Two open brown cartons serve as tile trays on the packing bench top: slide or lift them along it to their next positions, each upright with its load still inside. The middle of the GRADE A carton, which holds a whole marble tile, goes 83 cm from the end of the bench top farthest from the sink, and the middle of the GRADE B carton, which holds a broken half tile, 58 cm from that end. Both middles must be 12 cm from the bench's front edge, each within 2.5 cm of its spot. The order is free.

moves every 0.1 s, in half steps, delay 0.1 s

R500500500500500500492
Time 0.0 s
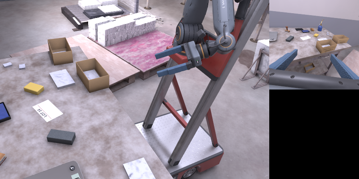C537 R531629473409541502502498600128e587526547

R491502503490508498500
R476506508479520494480
R461512514465530490500
R453516516457538489482
R448516518453542488500
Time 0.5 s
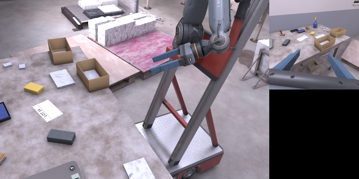C537 R525631475412547509519517597097e585527546

R449516516451542488488
R451514516451542488500
R451518514451542488488
R451518512451542488500
R451516512451542488488
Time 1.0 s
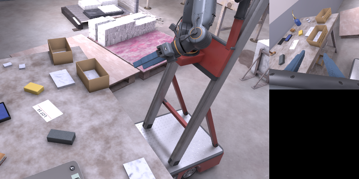C537 R511635480424562517556551565071e582526548

R451516512453542488500
R449516512453542488488
R450516510451540488500
R452514510451542488488
R452514510451542488500
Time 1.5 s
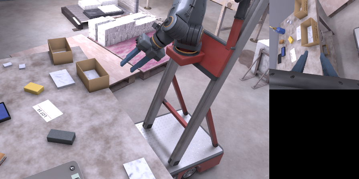C537 R498640483438577513578561511037e580526552

R450516508451542488497
R450514508451542488500
R450514506453542488500
R448512508453542490500
R448512508451540490500
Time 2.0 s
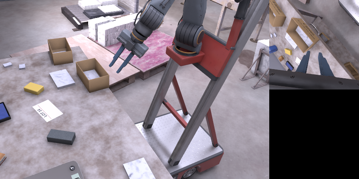C537 R484644485450586498577544454032e578526554

R448512508451540488500
R448512506453542488500
R453510504457540489500
R459508505461534491500
R471504505474522496500
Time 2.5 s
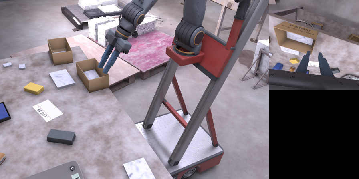C537 R471647487454586478554508416032e573526554

R487502504490508498500
R498500500498502500500
hold
hold
R500504500
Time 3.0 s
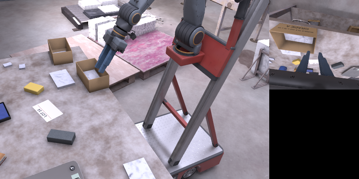C537 R468648487454585474548500412032e572526554

R496526497
R493550495500498500500
R493564495
R494566497
R496556497
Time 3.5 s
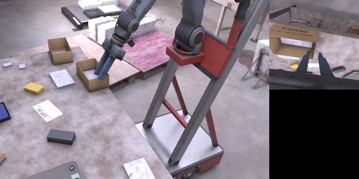C537 R467658487454585474549500413032e566528550

R498540498
R500520500
R500506500
hold
R500498500500500500474
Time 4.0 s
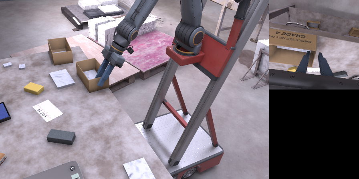C537 R466666486454585474549500413032e559530546

hold
R500500500
hold
hold
hold
hold
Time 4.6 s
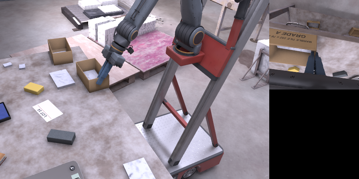C537 R466666486454585474549500413003e560530546

hold
R509500471
R518500440500502500500
R528500415
R532500404
R533500398
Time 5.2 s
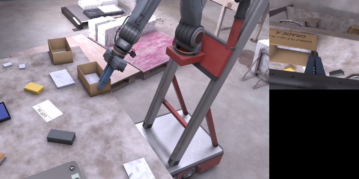C537 R469666476453585475548501412003e559531541

R533502400498502500500
R535500398
R533500398500502498500
R531502398
R533502400498500500500
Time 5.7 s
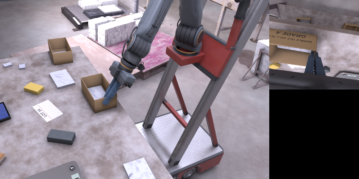C537 R478666448453585476546501411003e558535527

R533502398498500500500
R533502398
R533502398498500500500
R535502398
R533502400
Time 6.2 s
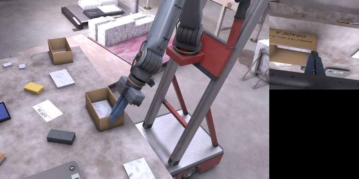C537 R486666421452585477545500410003e559542512

R533502400
R533502398
R533502400
R527502411
R522502429
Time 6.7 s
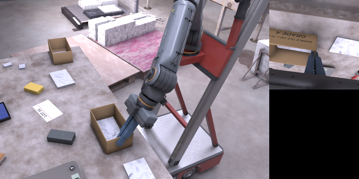C537 R495665393452585477544500410003e560553496

R513502456
R506502479500498500529
hold
hold
hold
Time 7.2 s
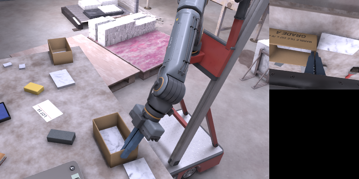C537 R499665383453585477545501411007e561559489

hold
hold
hold
hold
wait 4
R498468502
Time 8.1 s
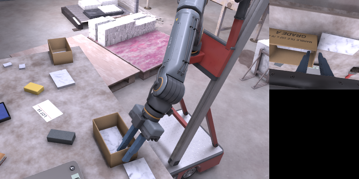C537 R498666383453585476545500411032e561559489

R495436503
R488416522
R477422543500502500500
R460444570
R449478585
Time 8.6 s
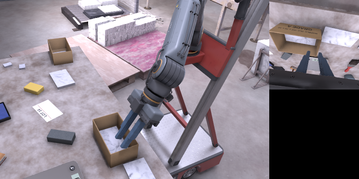C537 R496650388452585476545500411032e562551497

R446496596
R448500597500502500500
R448502597
R446502596
R446502596
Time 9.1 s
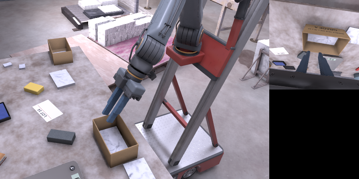C537 R482648412452585476544500410032e559541513

R446502596502502500500
R446502596
R446502596500502500500
R446500596
R446502594502502500500
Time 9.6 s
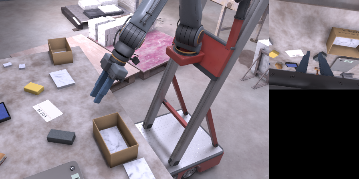C537 R468648439452585477543500410032e557535527

R446502596
R446500596500502500500
R448502597500502500500
R446502596
R446502596502502500500
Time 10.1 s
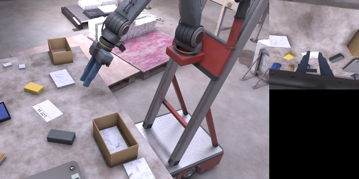C537 R453649465452585477543499409032e556532538

R446502596
R446502594
R446502596500502500500
R446502596502504500500
R446500596
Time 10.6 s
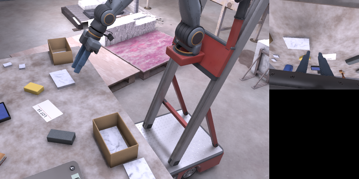C537 R439650491452585477542499409032e552532546

R446502596
R447504599
R446504596500502500500
R446500596
R446502596
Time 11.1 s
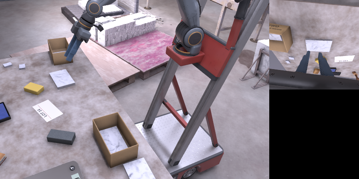C537 R425650517452585478540499409032e545533553

R448502595502502502500
R454502584
R462502569
R477502539
hold
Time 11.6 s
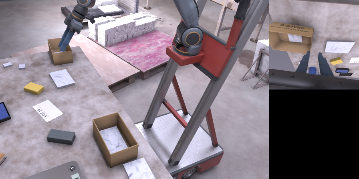C537 R412650541451585479540500408032e537536560

R500498500
hold
R500502500
R498522500
R498542502
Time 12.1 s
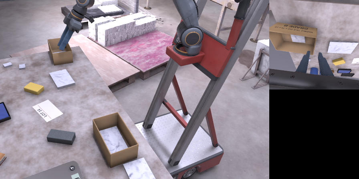C537 R411651542451585479539500408032e536537561

R498554502
R498552502
R498546502
R500534502
R500518500
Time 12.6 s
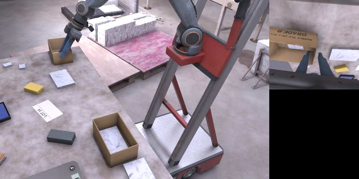C537 R410664543451585479540500408032e530541560

hold
hold
R500498500500500500475
hold
hold
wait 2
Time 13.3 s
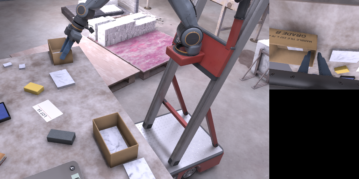C537 R410666543451585479540500408015e529541560

hold
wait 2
R529500495500498500500
R561500488
R583498477500496500500
R589500466500496500497
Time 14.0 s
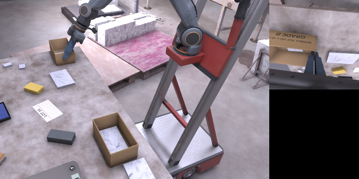C537 R417666541451585479540500409004e533539560

R591500454500496498503
R585500441500496498500
R574500431500496500500
R567500424500496500500
R560500417
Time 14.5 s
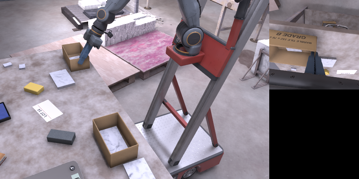C537 R439665528452585477544500410002e548532556

R557500414500498498500
R550500417
R548500421
R543498424
R541498426498498500500
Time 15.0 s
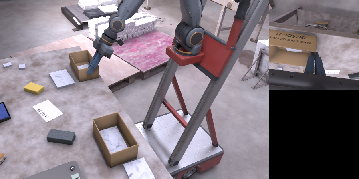C537 R453666506452585477545501411004e555530550

R541500426
R543500424
R544502416
R545502410
R542502406
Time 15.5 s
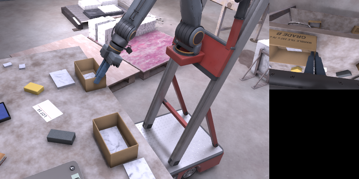C537 R464665485452585476545501411004e559530544

R538502403
R528502401498500498497
R521502400498500498503
R509502398500500500497
R502500403500500500503
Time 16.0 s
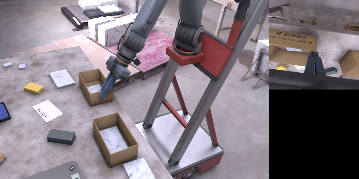C537 R473666458453585477545500411004e558533532

R494500412498498500497
R489500429498498500503
R491500456
R495500479498500502528
R497500495
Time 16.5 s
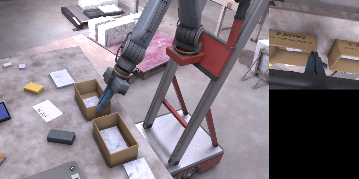C537 R471666438453585477545500411004e554539520

R498500500500500500500
hold
hold
hold
R506478503
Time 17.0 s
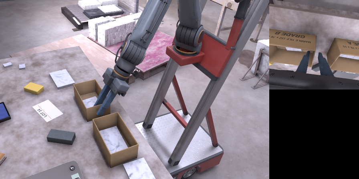C537 R471666437453585476545500411031e553539520

R513454508
R518432511
R522424512
R528418513
R530420513
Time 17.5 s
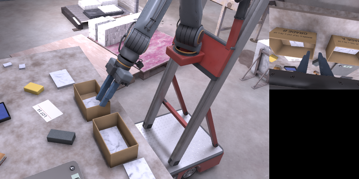C537 R475653439453585476545500411031e560534528

R526432512
R520448511
R511472508
hold
hold
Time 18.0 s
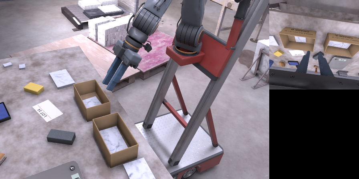C537 R481637442453585476545500411031e567530537

hold
hold
hold
hold
hold
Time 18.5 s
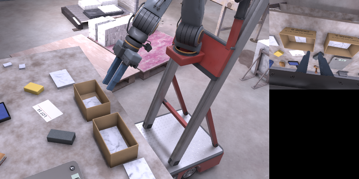C537 R481637442453585476545500411031e567530537

hold
hold
hold
hold
hold
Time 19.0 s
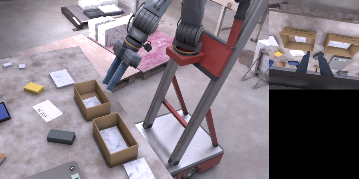C537 R481637442453585476545500411031e567530537

done
